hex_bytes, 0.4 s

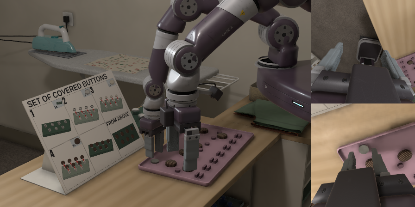R -4 676 1468, 1 100 1, 59 -1 80, 41. L 57 464 985, 0 100 0, -32 0 95, 94. Base. Camera 1503, 0 33 94, 100 0 0

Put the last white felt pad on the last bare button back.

80A800827800800800918800800800800800800000800800800
